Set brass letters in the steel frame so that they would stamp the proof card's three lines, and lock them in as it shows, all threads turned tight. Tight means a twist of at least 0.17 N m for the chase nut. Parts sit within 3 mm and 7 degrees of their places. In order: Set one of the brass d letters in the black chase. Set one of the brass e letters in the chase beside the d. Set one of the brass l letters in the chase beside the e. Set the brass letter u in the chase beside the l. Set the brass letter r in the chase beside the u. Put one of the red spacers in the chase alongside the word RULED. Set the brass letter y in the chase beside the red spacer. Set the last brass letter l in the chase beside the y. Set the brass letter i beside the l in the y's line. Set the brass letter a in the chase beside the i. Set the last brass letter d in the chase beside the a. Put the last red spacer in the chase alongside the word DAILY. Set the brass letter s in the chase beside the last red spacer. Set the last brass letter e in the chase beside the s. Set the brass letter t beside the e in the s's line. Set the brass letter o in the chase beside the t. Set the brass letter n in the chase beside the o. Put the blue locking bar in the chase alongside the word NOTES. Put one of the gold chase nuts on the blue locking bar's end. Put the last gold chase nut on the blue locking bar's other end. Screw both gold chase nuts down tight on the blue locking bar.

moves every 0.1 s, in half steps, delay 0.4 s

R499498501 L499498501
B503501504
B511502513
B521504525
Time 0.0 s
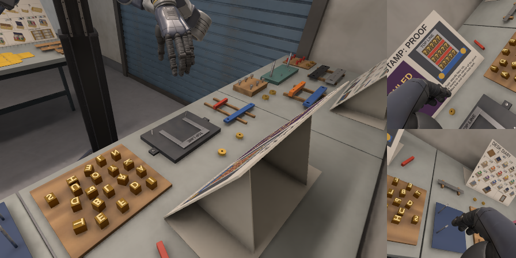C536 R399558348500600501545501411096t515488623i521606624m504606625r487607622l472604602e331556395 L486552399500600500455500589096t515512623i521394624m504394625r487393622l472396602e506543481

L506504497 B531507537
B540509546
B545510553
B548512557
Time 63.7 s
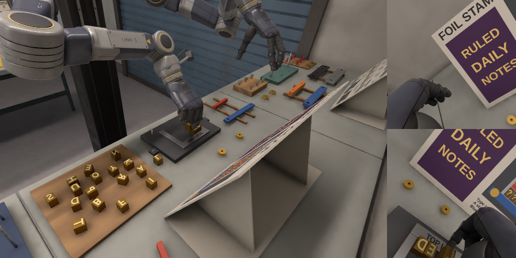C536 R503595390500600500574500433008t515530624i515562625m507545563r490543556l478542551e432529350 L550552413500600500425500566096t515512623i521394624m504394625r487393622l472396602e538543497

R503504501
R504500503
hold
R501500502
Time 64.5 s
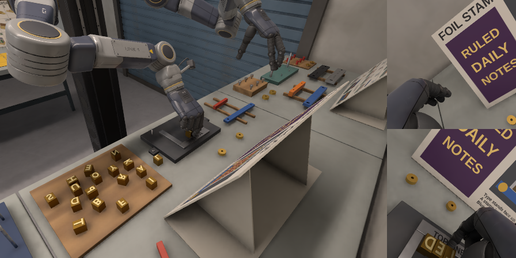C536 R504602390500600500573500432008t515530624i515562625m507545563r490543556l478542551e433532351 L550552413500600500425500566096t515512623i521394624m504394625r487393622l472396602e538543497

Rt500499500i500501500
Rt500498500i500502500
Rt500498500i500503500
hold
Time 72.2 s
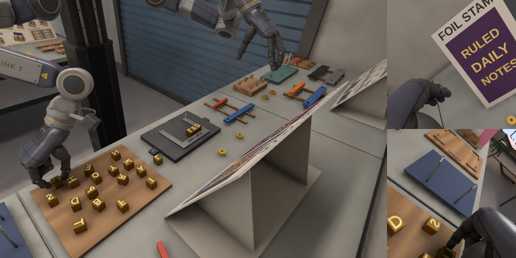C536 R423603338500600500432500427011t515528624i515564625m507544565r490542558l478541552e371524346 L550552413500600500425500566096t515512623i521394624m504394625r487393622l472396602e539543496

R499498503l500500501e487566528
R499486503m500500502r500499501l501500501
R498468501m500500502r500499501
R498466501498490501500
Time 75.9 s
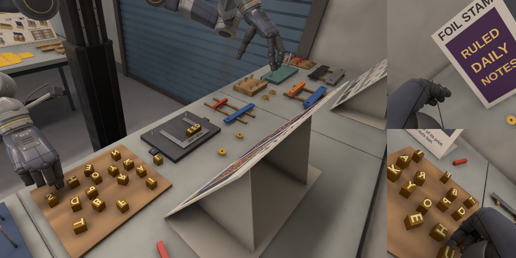C536 R424603338500600500574500433009t515529624i515563625m506543574r491540566l479539559e343503366 L550552413500600500425500566096t515512623i521394624m504394625r487393622l472396602e538543497

R499488503m500500497l501501498
R499470503m500500497r500500497l500500498
R504458505m500500497l500500498
R514456511
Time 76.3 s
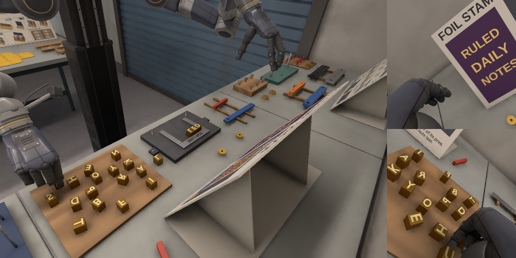C536 R423603338500600500574500433008t515530624i515562625m506544570r490540562l479539556e342504367 L550552413500600500425500566096t515512623i521394624m504394625r487393622l472396602e538543497

R531464523m500500497r500501498l500501498
R549474534
R570484545
R585490555m500501499r500501499l500501499
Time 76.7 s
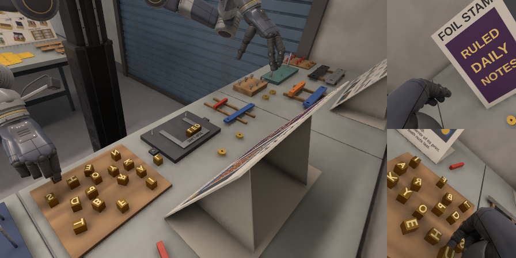C536 R424597339500600500574500433008t515530624i515562625m507544566r490540559l479540553e342500369 L550552413500600500425500566096t515512623i521394624m504394625r487393622l472396602e538543496

R596494563
R599498566
R599498566r499501499
R599498566e635560439
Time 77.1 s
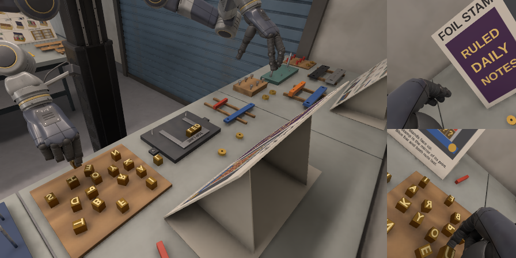C536 R437592346500600500574500433008t515530624i515562625m507544563r490541557l478541552e346502364 L550552413500600500425500566096t515512623i521394624m504394625r487393622l472396602e538543497

R599498566e651550456
R600500568e657542473
R598500569e649534488
R598498567e644528506
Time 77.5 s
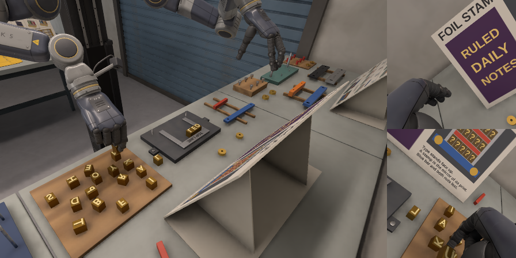C536 R459592360500600500574500433008t515530624i515562625m507545563r490542556l478542551e365518348 L550552413500600500425500566096t515512623i521394624m504394625r487393622l472396602e538543496

R593500562e635520521
R584502558
R565506545
R542512529
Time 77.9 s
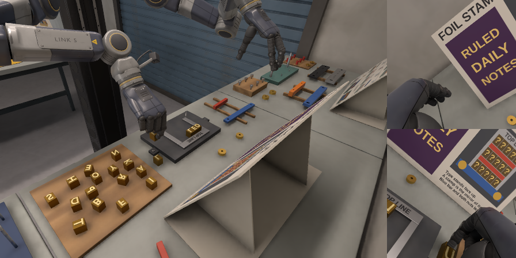C536 R481592375500600500574500433008t515530624i515562625m507545563r490542556l478542551e398528341 L550552413500600500425500566096t515512623i521394624m504394625r487393622l472396602e538543497

R523512516
hold
R498500501
hold
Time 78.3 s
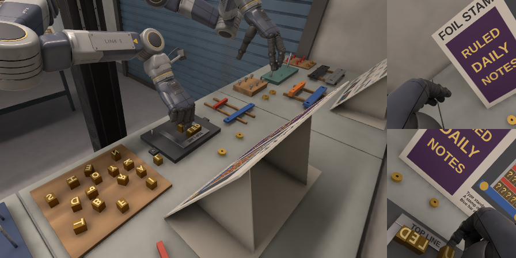C536 R498593386500600500574500433008t515530624i515562625m507545563r490542556l478542551e422532346 L551552413500600500425500566096t515512623i521394624m504394625r487393622l472396602e538542497

hold
R497510499500498500500
R497522499e498506501
R497528499e501506502
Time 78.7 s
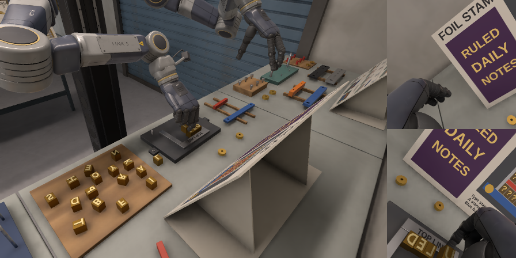C536 R500594387500600500574500433008t515530624i515562625m507545563r490542556l478542551e426534348 L550552413500600500425500566096t515512623i521394624m504394625r487393622l472396602e538543497

R500524500
R501518502
R501512502
R501506502
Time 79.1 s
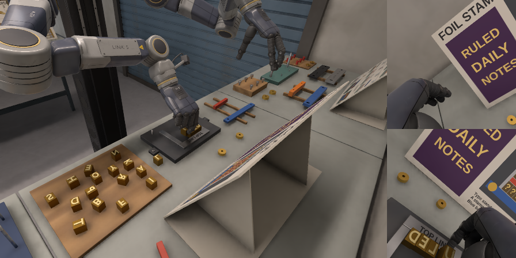C536 R500598387500600500575500433008t515530624i515562625m507545563r490542556l478542551e425535348 L551552413500600500425500566096t515512623i521394624m504394625r487393622l472396602e538543497

R504500503
hold
hold
hold
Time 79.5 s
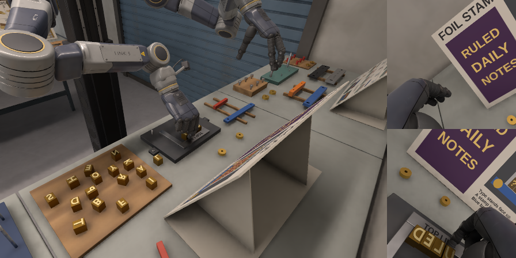C536 R500602387500600500574500433008t515530624i515562625m507545563r490542556l478542551e426536349 L551552413500600500425500566096t515512623i521394624m504394625r487393622l472396602e538543497

Rt500507499i501494499
Rt500501500i500499500
Rt500499500i500502500
R498500501t500498500i500502500
hold
Ri500501500
R498490501
R498470501
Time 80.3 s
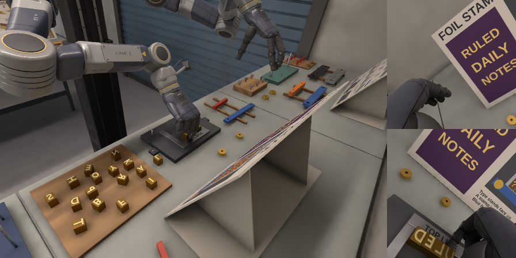C536 R501602387500600500574500433010t515528624i515563625m507545563r490542556l478542551e426537349 L550552413500600500425500566096t515512623i521394624m504394625r487393622l472396602e538543497

R493458494i500502500m500499504r500498502l500499501
R484462485500496500500t501499500m500499506r500498506l501498505
R471472472500490500500i500502500m500500506l500499504e454472477
R456482454500486500500t500499500m500500503l500499503e427470472
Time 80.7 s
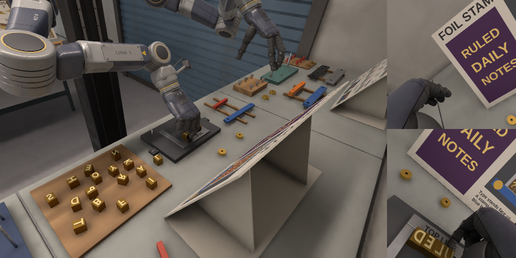C536 R501600387500600500575500433012t515527624i515565625m507545563r490542556l478542551e426536349 L551552413500600500425500566096t515512623i521394624m504394625r487393622l472396602e538543497

R442490437500480500500m500500502r500500502l500500502e393470470
R430494422500472500500i500501500m499500502r500500502e363464476
R421498411500466500500m499501503l501500502e347452490
R416498409500464500500m500500502r500500502e349442507
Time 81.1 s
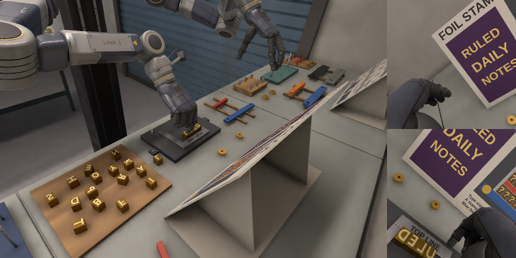C536 R497593382500600500578500437014t515527624i515567625m507544569r490540561l478540555e421532346 L551552413500600500425500566096t515512623i521394624m504394625r487393622l472396602e538543497

R420500414502464499500m500500502r500500502l500500502e375430521
R427504419502468499500m500500502r500500502l500500502e408422525
R438508429499474498500m500500502e445428524
R451512441499480498500e473442517
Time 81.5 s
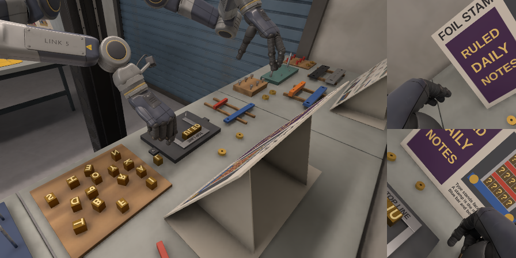C536 R481592365500600500590500456015t515526624i516568625m506544571r490540563l478540557e393523341 L550552413500600500425500566096t515512623i521394624m504394625r487393622l472396602e538543497

R464518455500486500500e491470509
R477524473500492500500
R486520489500494500500
R495508498
